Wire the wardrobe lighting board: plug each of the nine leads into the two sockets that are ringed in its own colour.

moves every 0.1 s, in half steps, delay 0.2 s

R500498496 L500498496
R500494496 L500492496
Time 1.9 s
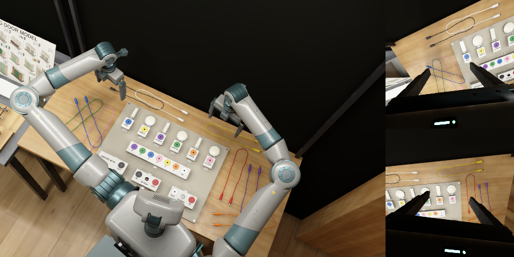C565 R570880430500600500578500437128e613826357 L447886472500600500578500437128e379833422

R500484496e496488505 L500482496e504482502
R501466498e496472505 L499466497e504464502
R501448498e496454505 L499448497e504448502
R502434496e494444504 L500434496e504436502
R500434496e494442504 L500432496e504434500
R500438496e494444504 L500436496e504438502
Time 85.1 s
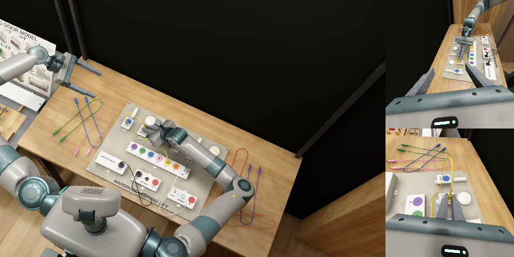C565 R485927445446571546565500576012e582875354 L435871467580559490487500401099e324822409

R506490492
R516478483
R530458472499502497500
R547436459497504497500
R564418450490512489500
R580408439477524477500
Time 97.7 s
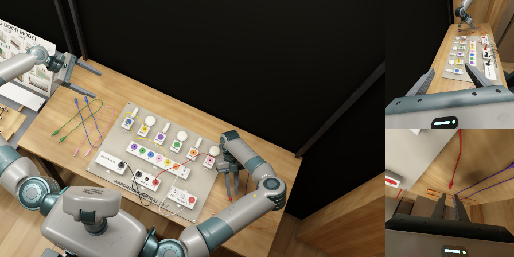C565 R586926367514572432598500520025e603836343 L435871467580559490487500401099e324823409

R499546497
R499534497510504502500
hold
R501508498503500499475
hold
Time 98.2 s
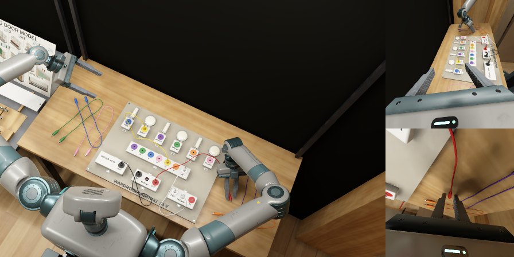C565 R586935367508580440599500514025e606840337 L435871467580559490487500401099e324823409

hold
hold
R500496496
R500480496e501484503
R501458498 Le505496504
R501420498
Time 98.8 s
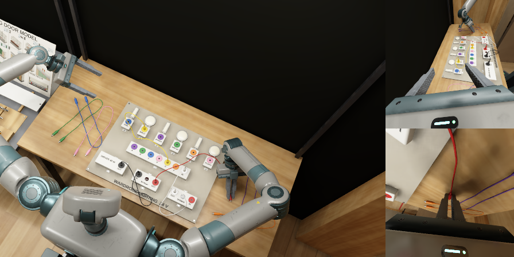C565 R586936367509580441599500514010e606840337 L435871467580559490487500401099e324823409

R498384499
R487360499504494502500
R474348499507486503500
R450350500514474504500
R429356501519464506500e499414482
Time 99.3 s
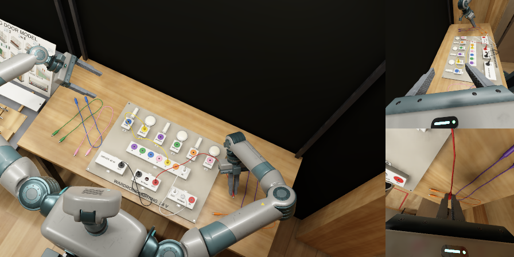C565 R585917367509581443599500516010e608830334 L435871467580559490487500401099e324823409

R411364502525456509500e487392490
R402368504527452512500e482390492
R395370504528448515500e480400491
R393372505528448517500e479414493
R392372502526448520500e477422492
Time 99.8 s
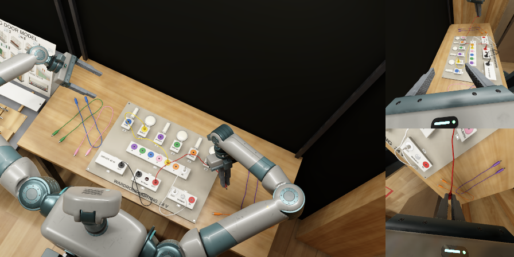C565 R569888368519590461590499543010e608810329 L435871467580559490487500401099e324823409

R391372504523448521500
R389372503522448525500
R387370502522446525500
R385370502520446529500
R383374498517444530500e472444499
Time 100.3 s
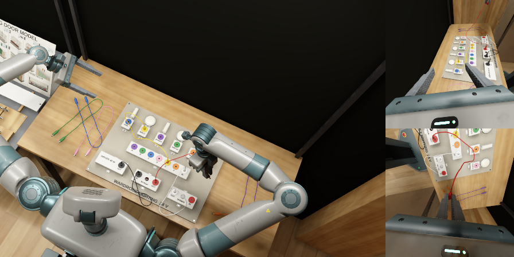C565 R547861369517597485569500573011e603793327 L435871467580559490487500401099e324823409

R385394484517440536500
R388422466515434540500
R410482440514432543500e533552484
R438542418509432543500e559598471
R468598409505436542500e574636456
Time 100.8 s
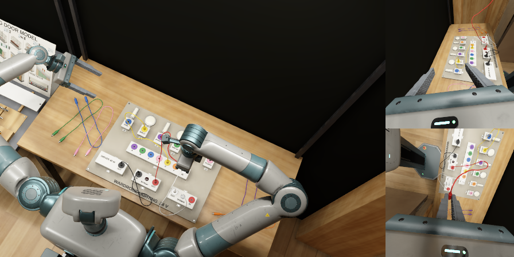C565 R524840367497600501533500595011e599783325 L434871467580559490487500401099e325823409

R489630412500440539500e577652440
R502646426496442538500e568664436
R509654445495444537500e553664434
R520656465493446534500e538658438
R530656483492446534500e525646450
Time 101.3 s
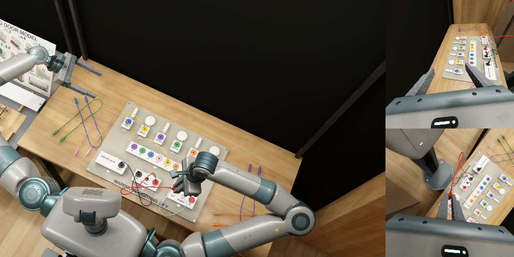C565 R518861351469595496488501599011e612807316 L435871467580559490487500401099e325823409

R546648505490444533500e509630471
R564636524486442531500e498610499
R586610547484442530500e490584528
R600588564483444528500e480560559
R589578566484452521500e475548576
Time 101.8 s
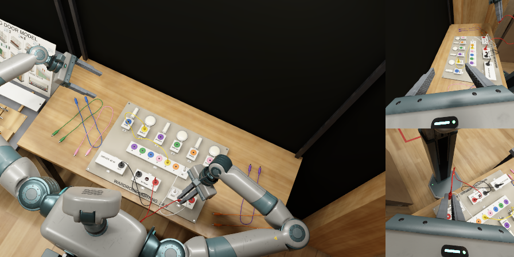C565 R527891350453584472450501587011e617836307 L435871467580559490487500401099e324822409

R569584552486460516500e471544579
R539598530491470511500e471552566
R517602516495478506500e473554551
R502590505497486503500e477548538
R496572500497492501500e482540527
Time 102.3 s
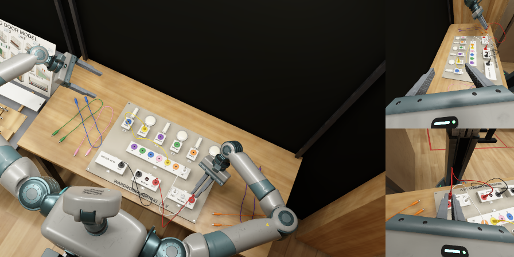C565 R542911361453572449427500568011e613849319 L435871467580559490487500401099e324823409

R496544498e488524517
R498520499500498500500
hold
hold
hold
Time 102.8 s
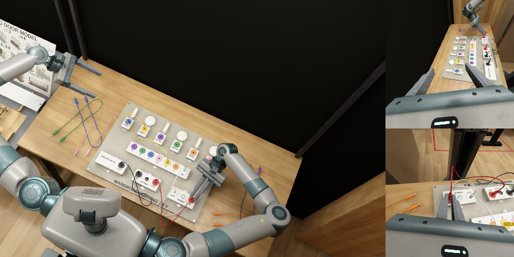C565 R541922362455571445423500564011e609856324 L435871467580559490487500401099e324823409

R501502498492500508500
R501506498485500513500
R501512498482502516500
R501516498485502513500
R501520498491500509500
R501524498
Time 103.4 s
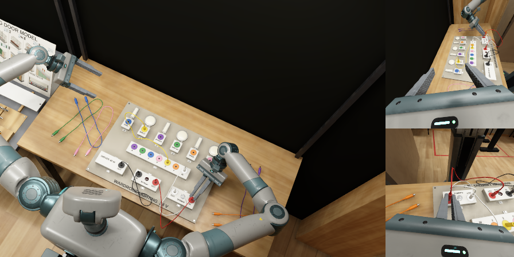C565 R541923362451565441423500564011e608858326 L435871467580559490487500401099e324823409

R501528498
R501530498
R501526498
R501520498
R501508498504502495500
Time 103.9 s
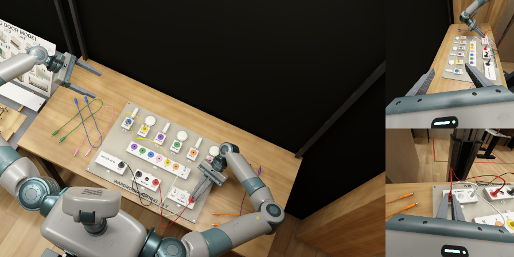C565 R541927362448559438423499564011e606862328 L435871467580559490487500401099e324823409

R499498497
R499496497
hold
hold
hold
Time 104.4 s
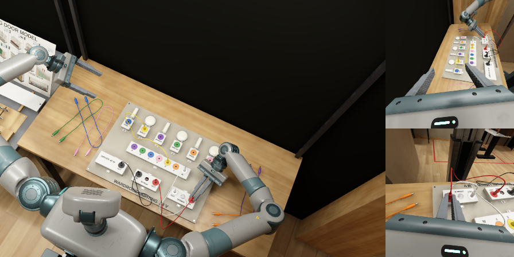C565 R541927362448559438423500564010e606862327 L435871467580559490487500401099e325823410

hold
hold
R501496498500500500516
hold
hold
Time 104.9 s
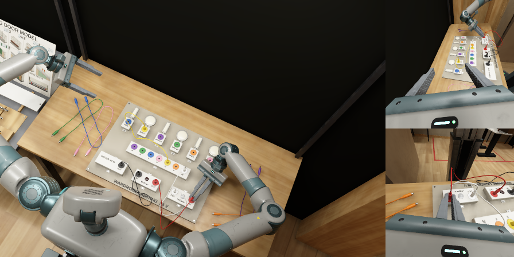C565 R541927362449560439423500564010e606862327 L435871467580559490487500401099e324823409

hold
R505494502
R516482514
R526462529503506499500e503472512
R538438543506516496500
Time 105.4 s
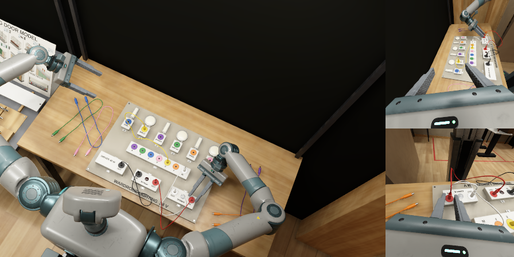C565 R541926362449560439423500564026e606862327 L435871467580559490487500401099e324823409

R539422546511534490500
R531416534516554483500
R521426516517570477500
R515440505518578473500
R515458500515580472510e538446370
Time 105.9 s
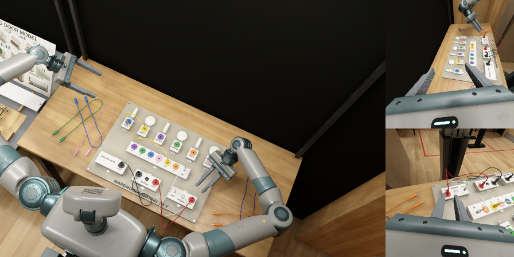C565 R548913370442568454438500579026e610853323 L435871467580559490487500401099e324823409

R515472500512580468500e528452379
R518484499508580468500e519456394
R519492496504580467500
R523498493499582467500
R524500491495582467500
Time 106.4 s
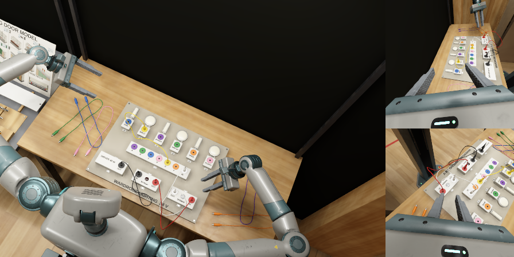C565 R551906371445583495490500600036e618842297 L435871467580559490487500401099e324823409

R525500487492582468500
R526502485488580468500
R527502484484580471500
R527502484482580472500
R527502479478582475500e499484541
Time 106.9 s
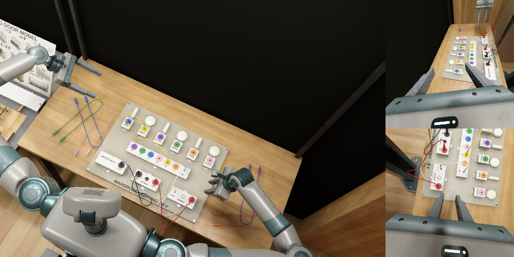C565 R557906369470594516546500589036e619837284 L435871467580559490487500401099e325823409

R526500476474582475500e499488556
R525498474472582479500e496486564
R521498472469580482500e498492563
R519500471468580488500e496490557
R517500471466582492500e493496554 Le505500504
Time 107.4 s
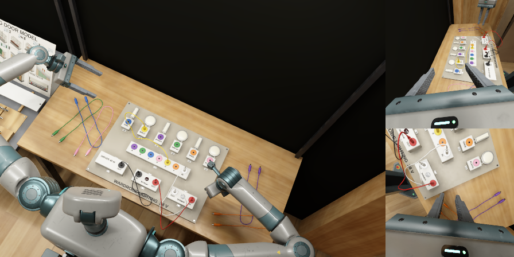C565 R562907365495599509587500549036e619835291 L435871467580559490487500401099e325823409

R515498472466582493500e495496546
R513496471464582497500
R512498468464580502500
R509498469466580507500
R506496472467580510500
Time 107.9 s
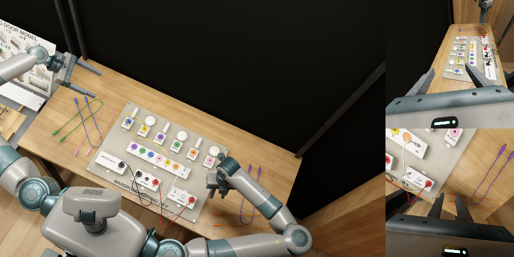C565 R565907359499599486600500493036e618834301 L435871467580559490487500401099e325822409

R503496473468580514500
R502496475470580517500
R503496477473580521500
R503498479476580524500
R504502482478580525500e504508432
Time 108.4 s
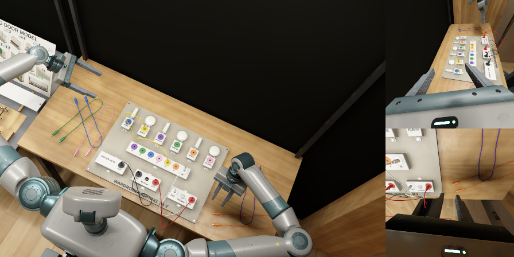C565 R566906354477592470580500439036e618835299 L435871467580559490487500401099e325822409

R503514484483580529500e501512424
R505530483484580530500e499516410
R510552483489578530500e495520408
R514576482493572530500
R516586483496560524500
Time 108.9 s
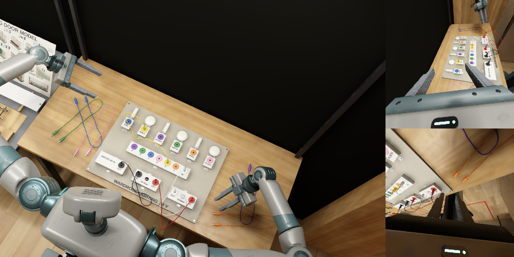C565 R567909351444580480534500406036e619838284 L435871467580559490487500401099e325822409

R514580484499542517500
R509556489500524509500
R505532494501512503500
hold
hold
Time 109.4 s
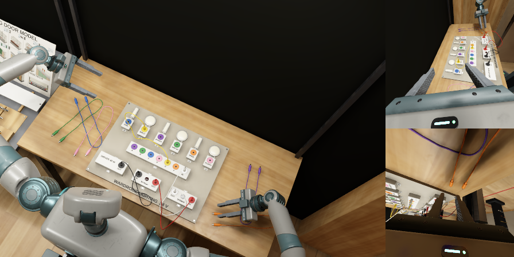C565 R570924348429571500500500400036e617842270 L435871467580559490487500401099e325822409

hold
hold
hold
R498498499
R497498501
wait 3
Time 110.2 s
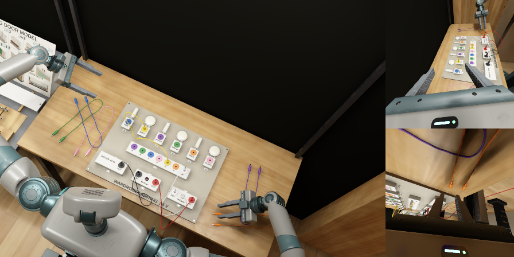C565 R570925348430571501498500400036e617842269 L435871467580559490487500401099e325822409

R499518497502500501489
R497538497501502503500
R497554497
R499556497500504500500
R499546497
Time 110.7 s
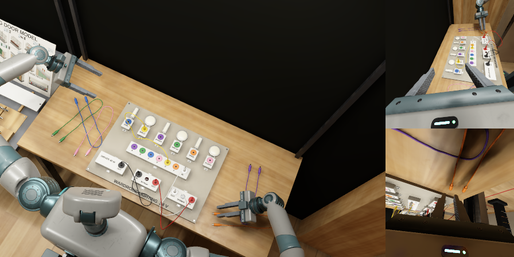C565 R569929348429570502498500400025e617843270 L435871467580559490487500401099e325822409

R499534497
R499518497
R499508497500500500475
hold
hold
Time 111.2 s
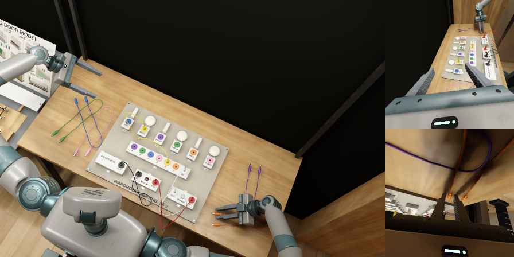C565 R569936348429570502497500400024e617846272 L435871467580559490487500401099e325822409

hold
R499500502
R499484502
R497458501501498498500
R494418504501486494500
R488384508501470487500e507460518
R481364513503448479500
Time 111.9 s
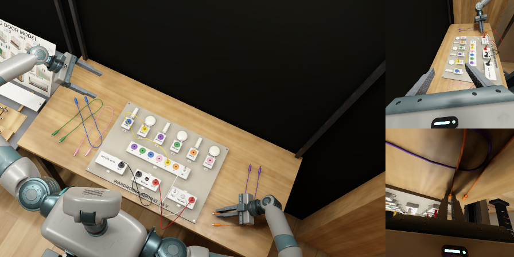C565 R570934348429570502497500400010e617846271 L435871467580559490487500401099e325822410

R476362520506432472500
R472384523508422468500
R472412525512418468500
R472446525516416470500
R471468526519414471500
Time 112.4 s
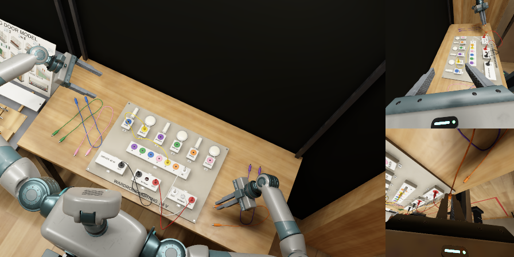C565 R566910351443580482531501405010e619838281 L435871467580559490487500401099e325822409

R468486527523414473500e489478613
R466494531526416476500
R465502535530416483500
R464504537531416485500
R462506536534416489500
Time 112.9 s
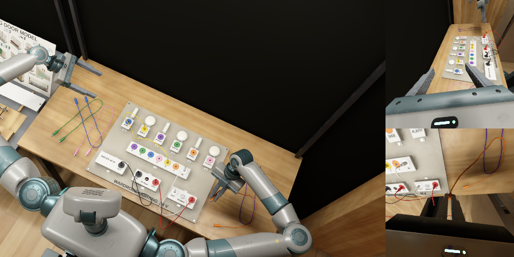C565 R560903357477593470580500440010e618833304 L435871467580559490487500401099e325823409

R461506538536416492500
R459506539536416498500
R456506540536416503500
R454506539534416507500
R452506538535416509500e500508500
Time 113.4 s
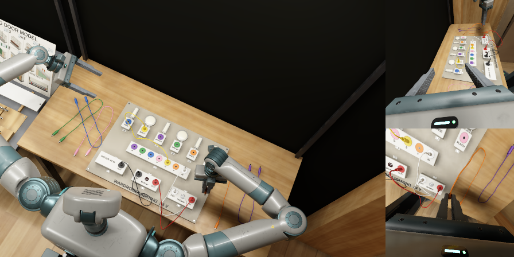C565 R552904365499599486600500497010e615833317 L435871467580559490487500401099e325823409

R448504538533416515500
R446504537531416518500
R445504535530416522500
R444502532528416526500
R442500531525416528500
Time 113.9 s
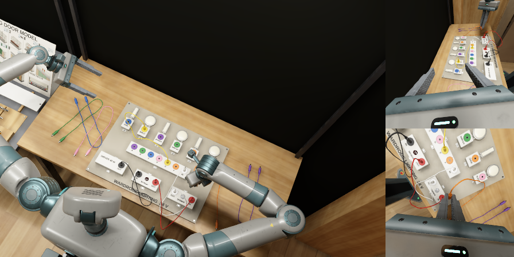C565 R542905374494599508584501554010e614835318 L435871467580559490487500401099e325823409

R441500529521416531500
R442502527518416532500
R441500524513416534500e489528524
R444500523509416535500e483530543
R445500521505416537500e475534561
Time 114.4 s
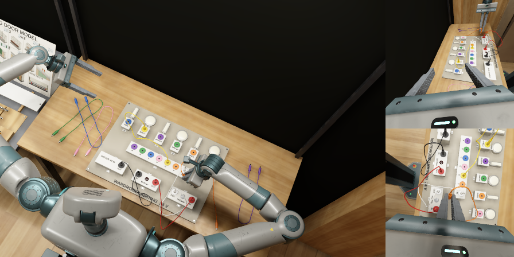C565 R530906380467594513538501592010e615841315 L435871467580559490487500401099e325823409

R448502523501414538500
R457504527497416536500
R476512544494418532500
R497526560491424529500
R517548569492442523500
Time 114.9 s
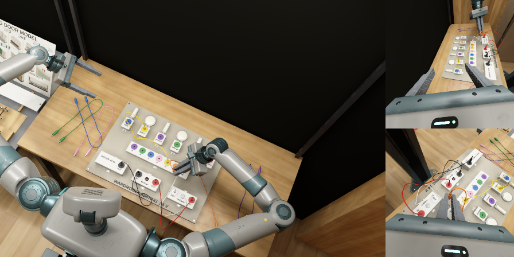C565 R519907386443581487479501598010e609849328 L435871467580559490487500401099e325822409

R530568566493462515500
R530574546
R523570523500492500500e470526528
R515548507e485514513
hold
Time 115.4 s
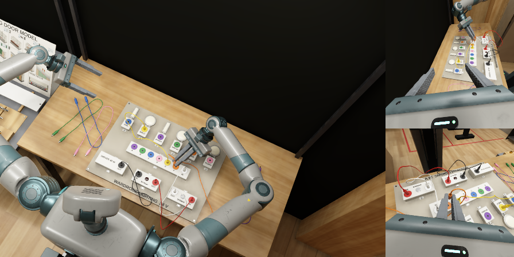C565 R521916399441570459443500582010e595859348 L435871467580559490487500401099e324822409

hold
hold
hold
hold
hold
